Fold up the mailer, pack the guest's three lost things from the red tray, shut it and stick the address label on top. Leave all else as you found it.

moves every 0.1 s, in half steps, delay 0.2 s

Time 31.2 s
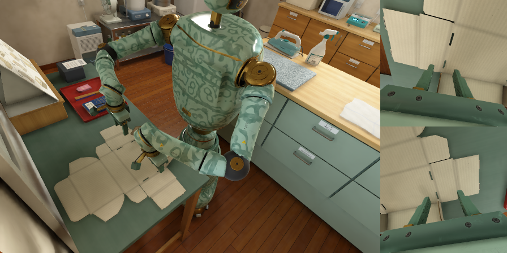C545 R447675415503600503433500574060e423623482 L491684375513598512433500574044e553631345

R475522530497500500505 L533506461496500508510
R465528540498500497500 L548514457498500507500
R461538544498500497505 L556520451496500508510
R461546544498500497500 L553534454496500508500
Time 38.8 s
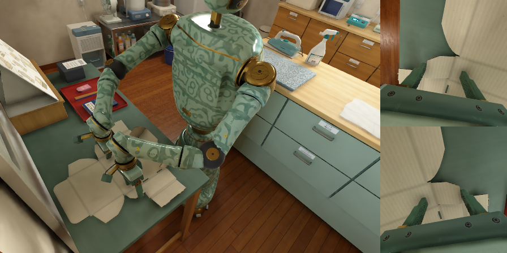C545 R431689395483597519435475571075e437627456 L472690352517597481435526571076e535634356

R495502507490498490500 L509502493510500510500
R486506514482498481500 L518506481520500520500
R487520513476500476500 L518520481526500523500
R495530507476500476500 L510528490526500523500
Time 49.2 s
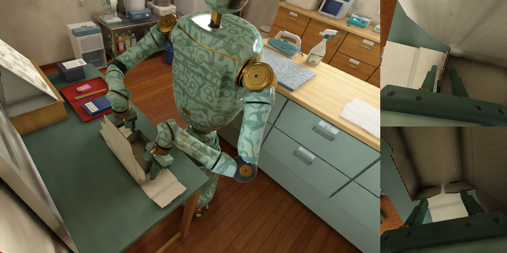C545 R451679410500600499427499432072e433639478 L485686368471592473432500574030e566647354

L526450482503500500500
L536464449506500501497
L547488417508500501500
L554510397508500501491
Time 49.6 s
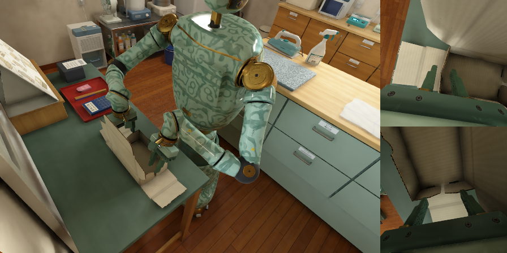C545 R451679410500600499427499432072e433639478 L489676368471592474433500574030e568644351

L556524390508500501500
L552542401506500501492
L550564415506500501500
L537570443504500502500
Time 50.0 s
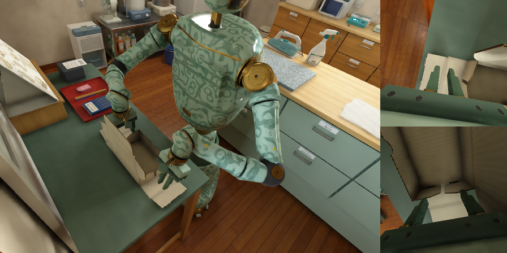C545 R451679409500600499427499432072e433639478 L499677348470593480433494574018e586637346

L518566471
L504546492500500500500
L500522500
hold
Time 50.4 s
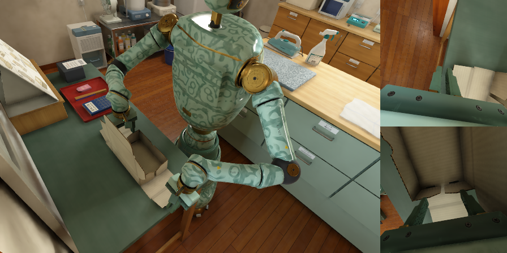C545 R451679409500600499427499432072e433639478 L507690334469594483432491573010e596636348

hold
hold
L490486510506500511500
L481472518512502521507
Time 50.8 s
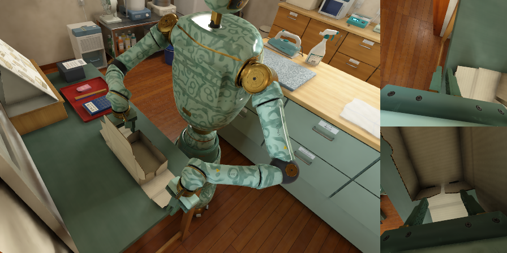C545 R451679409500600499427499432072e433639478 L507693334469594482432492573010e596637348

L482466519515500529500
L482466519516498530517
L480464523517500528500
L477464523517500522517
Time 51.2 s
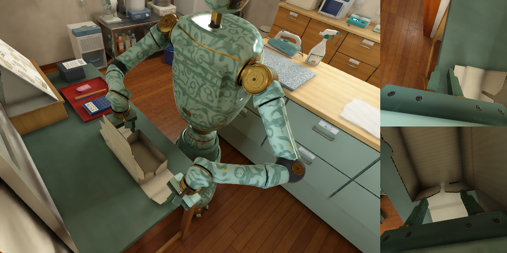C545 R451679409499600499427499432072e433639478 L504686337453588491435472571027e602634349

L480468520517500515500
L482470519510500510516
L480472520508500507500
L477478523508502507508
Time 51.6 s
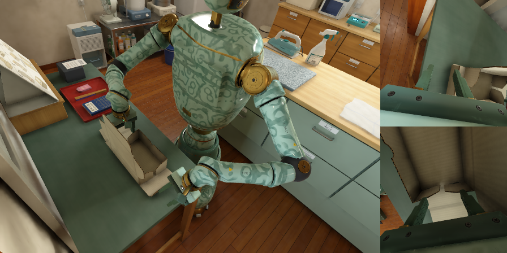C545 R451679409500600499427499432072e433639478 L500679342442582500439457567060e604633348

L471484531511502511500e488520507
L464492538514500514507
L459502545517500515500
L456506547517500515500
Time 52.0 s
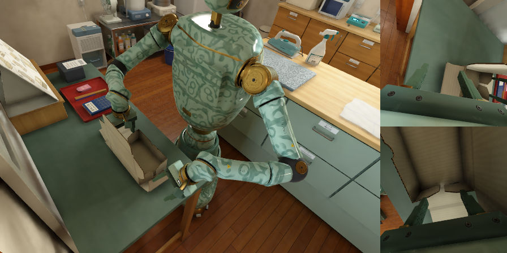C545 R451679409500600499427499432072e433639478 L495675347437578506443449564074e602634349

L454510549510500510500
L456512547501500502496
L461512541490502490500
L469514532481500482488
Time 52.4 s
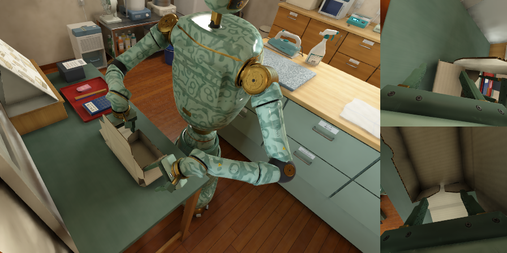C545 R451679409500600499426499432072e433639478 L486677357431571512447439558074e597642352

L474516525473498478500
L479516522465496479491
L486516514458494479500
L494518505452492481491
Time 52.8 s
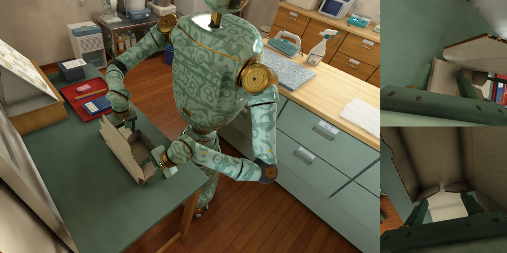C545 R451679409500600499427499432072e433639478 L479680365442581497439459568049e581649355

L500520497452494487500
L503520495454496493495
L510524490458496498500
L513532484464496500500
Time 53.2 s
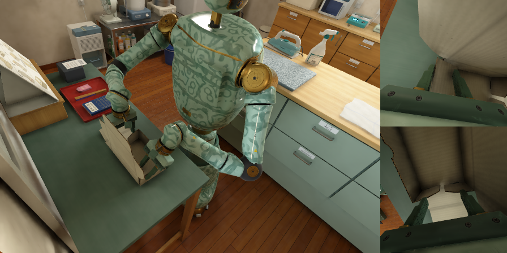C545 R451679409500600499426499432072e433639478 L478682366448579466434488574040e573654360

L516544482476498499500
L518554478485498494505
R499502496500500500500 L499502496500500500500
L499502496503500495500
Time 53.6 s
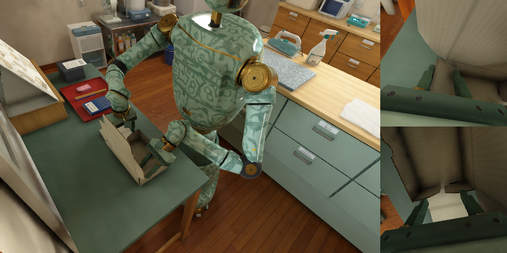C545 R451679410500600499426499433072e433639478 L478682366441567454434494575041e576656362

hold
hold
hold
hold
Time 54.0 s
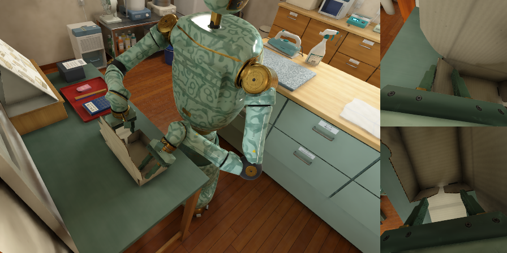C545 R450679409500600499426499432072e433639478 L478682365442567454434493575036e576656362

hold
R499504498500500500490 L497504500497500492500
R498504497 L497510500494502487503
R498504497 L496516501495502491500
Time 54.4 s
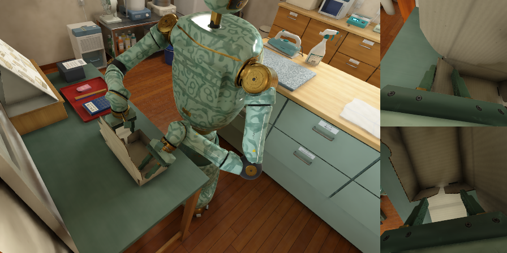C545 R450679409500600499426499432072e433639478 L478682365442568454434494575036e576656362

L497520502e494498499
L498522501499500498500
L500522500
L498522501
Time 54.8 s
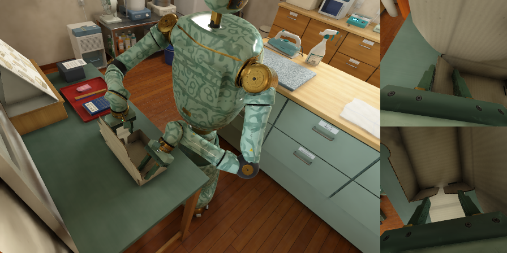C545 R450678409500600499426499432062e433639478 L478685366445569453434500575039e573657363

L498520501
L498516501
L495516504502500499508
L494516505
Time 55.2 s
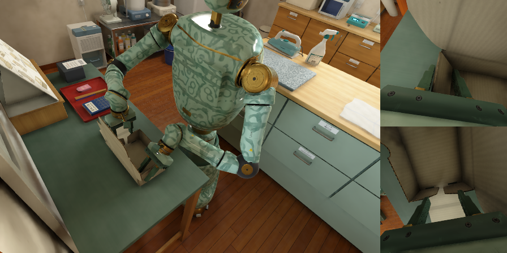C545 R450678409500600498426499432062e433639478 L477689366446569452434500575039e573657364

L492514506500500503511
L492514506
L492514506
hold
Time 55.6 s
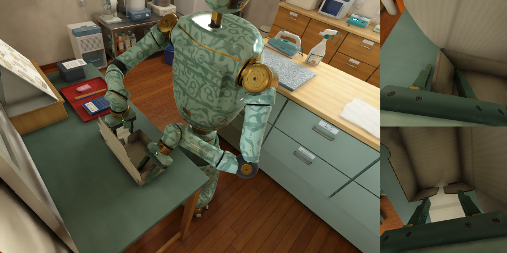C545 R450678408500600499426499432063e433639477 L477689367446570454435500576052e573657364

hold
hold
hold
hold
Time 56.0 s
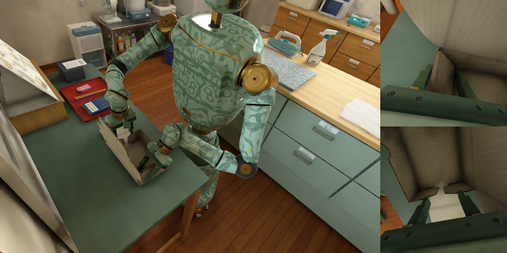C545 R450678409500600498426499432063e433639477 L477690367446571454435500576052e572657364

hold
hold
hold
hold
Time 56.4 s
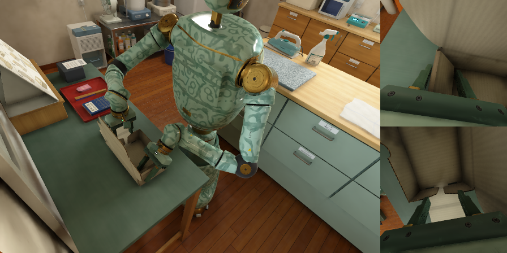C545 R450678409500600498426499432063e433639478 L476690367446571454435500576052e572657364

hold
R501504502503504500517 L499506498
R501506502504506499500 L500504497
R503510500
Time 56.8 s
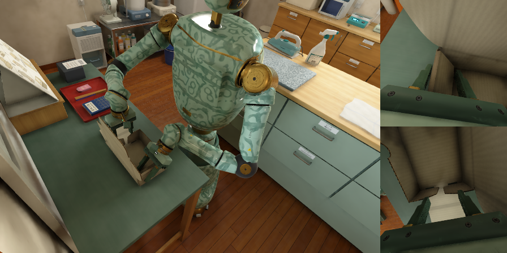C545 R450678409500600499426499433062e433639478 L476690367446571454435500576052e572657364

R503516500 L500504497
hold
R502518503502502499492 L502506496
L502506493
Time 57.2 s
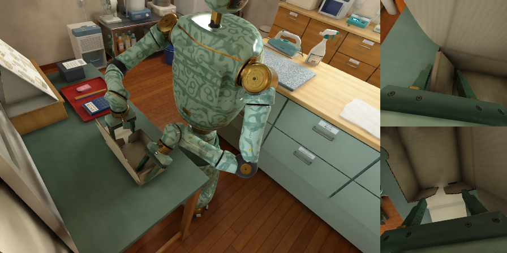C545 R450678409500600500425500434079e433638477 L477689367446570453435500576052e573657364

R501514502 L505506491498500501495
L507506489
L509506488498498501490
L509506485
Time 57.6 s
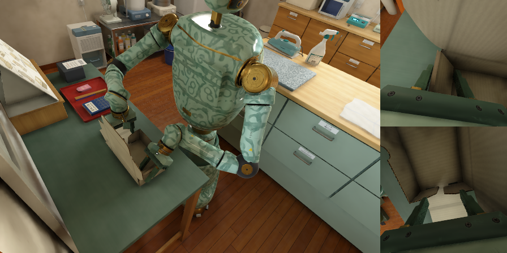C545 R450679409500600500425500434070e433638477 L477689366446570453435500576047e573657364

L510506484498502504490
L510508484
L509508485497502502492
hold
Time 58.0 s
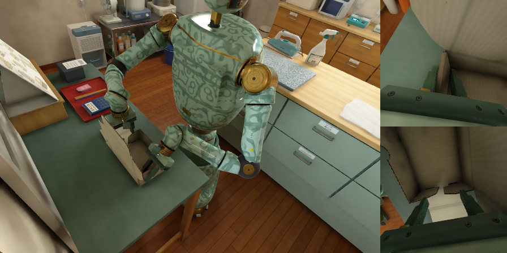C545 R451679409501600499424500434070e433638477 L479689365447571453434500575028e575656363

L506508488497500502480
hold
hold
hold
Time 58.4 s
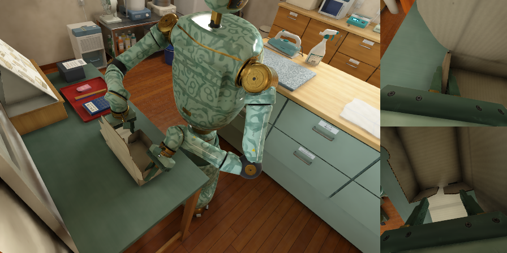C545 R450679409500600499424500435070e433638477 L480690364447571454434500575008e576656362

hold
hold
hold
R499514498503500500496
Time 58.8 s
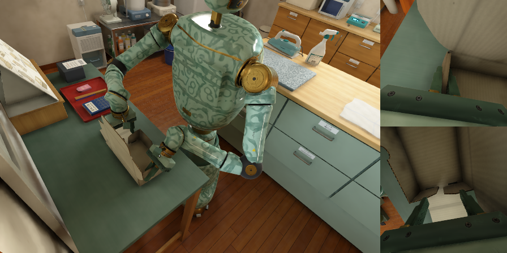C545 R450679409500600499424500435070e433638477 L480690364447571454434500575008e576656362

R495512497
R493514495
hold
L501508494
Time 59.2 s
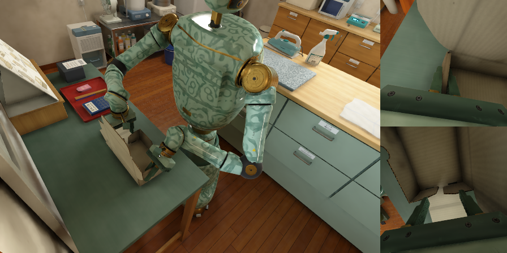C545 R450679408501600500425500434067e433638476 L480690364447571454434500575008e576656362

hold
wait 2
L499512496497500502508
L498518497
L498520497497500502508
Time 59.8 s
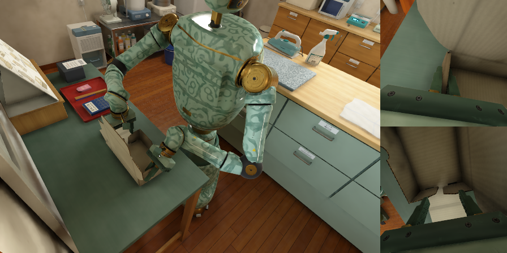C545 R450679408500600500425500434066e433638476 L480690364447571454434500575008e576656362

L498522497
L498520497497502500508
Le503496495
L498516497
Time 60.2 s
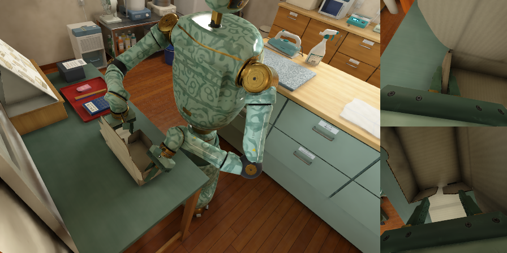C545 R450679408500600500425500434066e433638476 L480690364447571453434500575010e576656363

hold
hold
R498500501 L498512497497502502490
R502486506 L498510497
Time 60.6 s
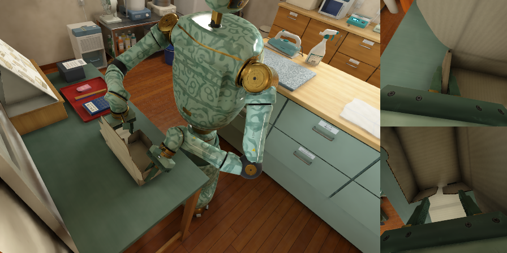C545 R450679408500600500425499434065e433638476 L480691364447571453434500575009e576656362

R508474519
R507472535499506498500
R487480551492534499500e477494564
R463488562485566497488e477502597
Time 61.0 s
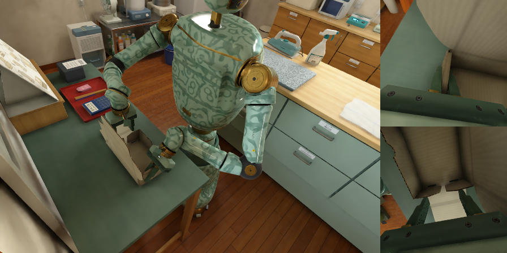C545 R451675411500600500424500435066e431636477 L480691364447571454434500575009e576656362

R444500562481586495500e485506614
R434508555478594495480e495506613
R427518540476596496500e506508602
R421526529476596496485e513508584
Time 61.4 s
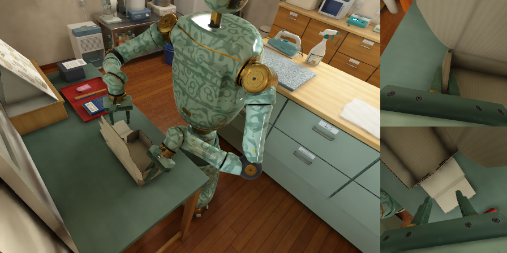C545 R441673425498599485401497488039e427636501 L480691364447571454434500575009e576656362

R418532519476596496500e518510565
R421536513478592497486e520514548
R435550511482576496500
R455562507486556498500
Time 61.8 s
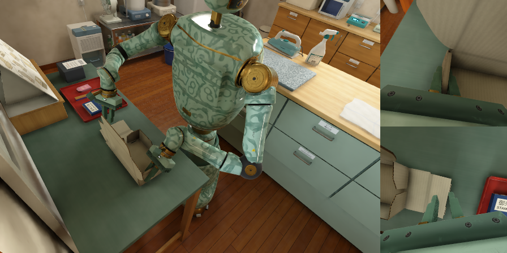C545 R426679430488596474413502549011e430637514 L480691364447571454434500575009e576656362

R475560504493532501500
R492544499
R499524498
hold
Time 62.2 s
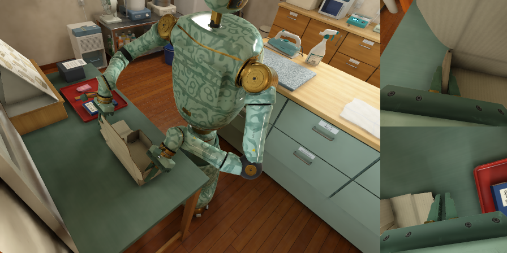C545 R417691432480594472435509576009e435642519 L480691364447571454434500575009e576656362

R502502499
hold
R502500496497500500503
R512488486488500494500
R523474477477500490506
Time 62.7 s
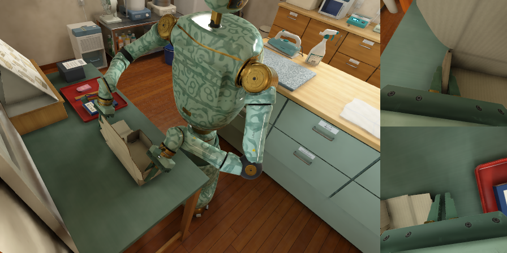C545 R418692432479594472435508575009e435643519 L480691364447571454434500575009e576656362

R521466475470502488500
R524466476469502486512
R524466476472502484500
R520468477476500483516
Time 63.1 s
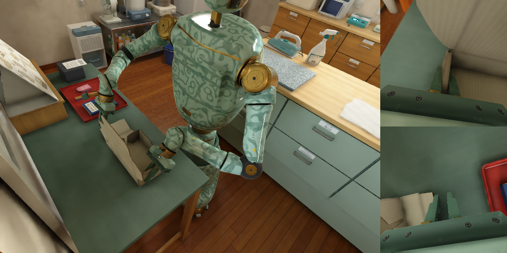C545 R420687429484590459436522574017e436642523 L480691364447571454434500576009e576655362

R518468478483500485500
R517470479490500490516
R518472478492500493500
R520476474492500493509
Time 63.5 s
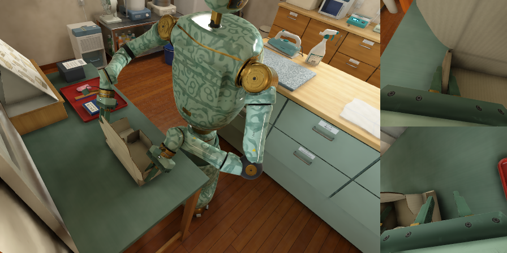C545 R425679423493582443441543568057e436641526 L480691364447571454435500576009e576655362

R525484467489500489500
R533492461484500487506
R540502453483500485500
R544508450483500485500
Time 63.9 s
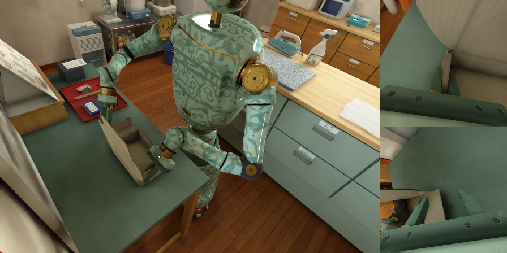C545 R430674418499578437444552565074e437643523 L480691364447571454434500576009e576655362

R544510450
R546512451499500498496
R538512458509498508500
R530514467519498518488
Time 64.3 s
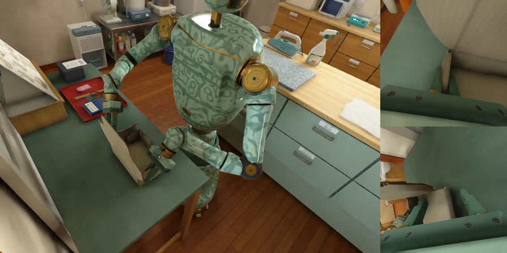C545 R439675407504571430448562559071e441650515 L480691364447571454435500576009e576655362

R525516473527500527500
R521516475527504535490
R513518484524506540500
R503518495520506545492
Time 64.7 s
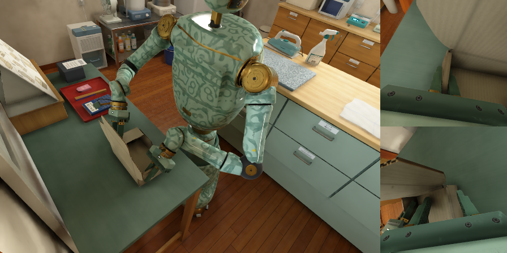C545 R445678401496579439442548566058e442653504 L480691364447571454435500576009e576655362

R497518500517506548500
R497520500510504545500
R498522501501502543500
R502522499494502538500
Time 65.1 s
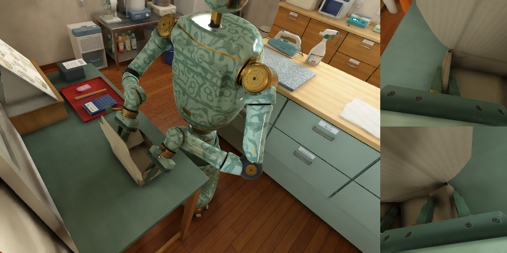C545 R446682399467582453435517574041e446656492 L480691364447571454434500576009e576655362

R503522498495500522500
R502522499498500507500
R503520498
R505516493500500500506
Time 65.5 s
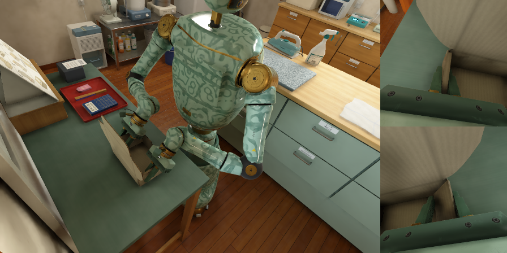C545 R446686399446570453434500576041e451659491 L480691364447571454434500576009e576655362

R507516492
R508516491500500497506
R504514492499500498500
R501512494
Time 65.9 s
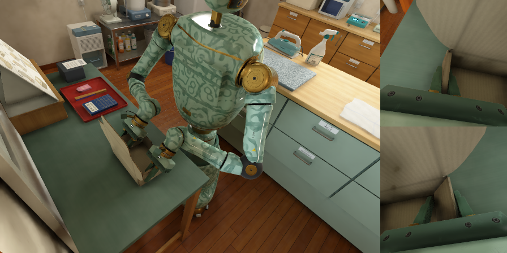C545 R447687398446569453434500575047e451659490 L480691364447571454434500576009e576655362

R496508501
R489506506497502502495
R486506511
R484508512497502502485
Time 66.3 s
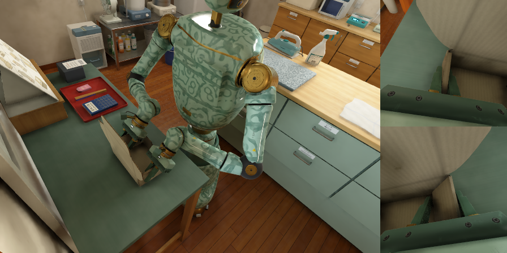C545 R447688398447570453433500575054e451659490 L480691364447571454434500576009e576655362

R484508512
R484510512497502502486e485492517
R484510512e485492517
R489512509497498502490
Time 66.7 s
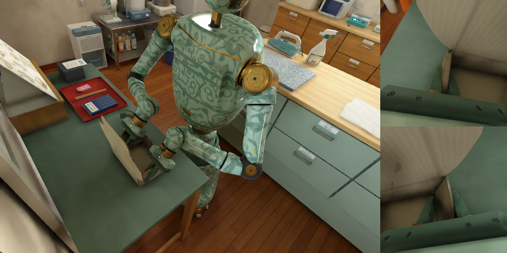C545 R446688399447570453434500575037e451659492 L480691364447571454434500576009e576655362

R489510509497498502490
R491510505497498502490
R492510503500500503490
R494510502500500503492
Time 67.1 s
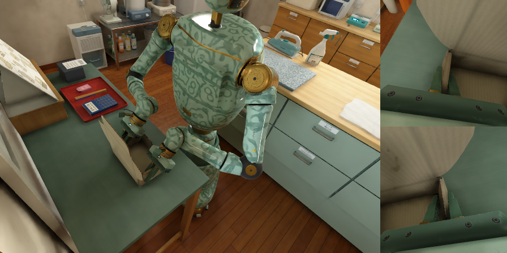C545 R445688401447570453435501576018e449658494 L480691364447571454434500576009e576655362

R494510502497500502493
R496510501498500501493
R496510501500500503493
R497508500500498503494
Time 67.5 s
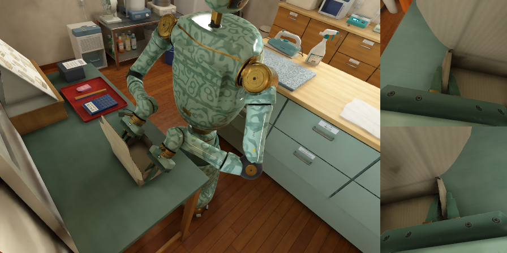C545 R444688402446570453435501576012e449658494 L480691364447571454434500576009e576655362

R497508500498500501495
R497508500498500501495
hold
hold
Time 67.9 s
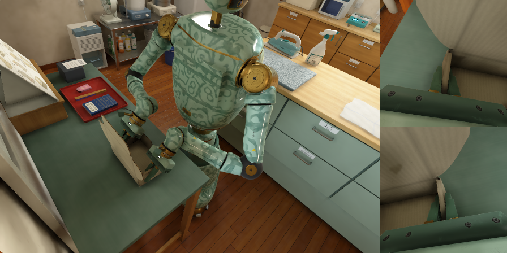C545 R444688402446570453435501576010e449658494 L480691364447571454434500576009e576655362

hold
hold
hold
hold
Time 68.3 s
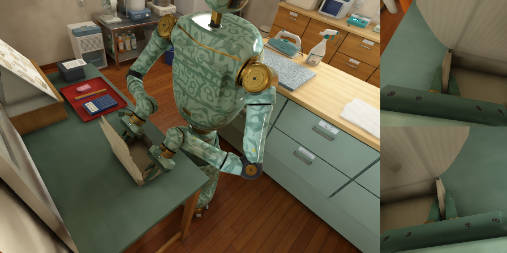C545 R444688402446570453434500576009e449658494 L480691364447571454434500576009e576655362

hold
hold
hold
R499504496
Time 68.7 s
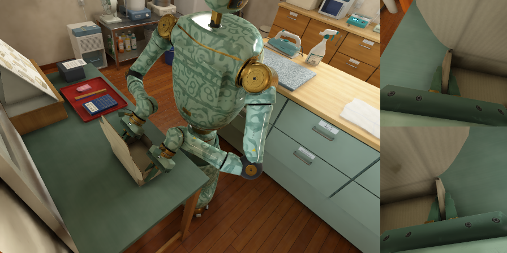C545 R444688402446570453435500576009e449658494 L480691364447571454434500576009e576655362

R499500496
hold
hold
hold
R500508497498500501508 L497510500495500504508
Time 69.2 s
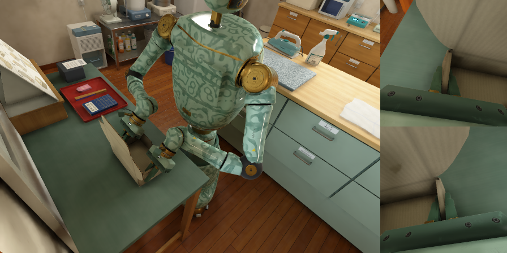C545 R444688402446570453434500575009e449658494 L480691364447571454434500575009e576655362

R500516497
R500520497498500501508
R500522497
R500520497500500500508
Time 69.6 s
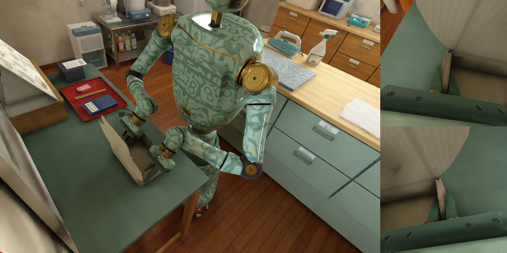C545 R444688402446570453435500576010e449658494 L480691364447571454434500575009e576655362

L497510500497500502508
R499518498497500502508
hold
hold
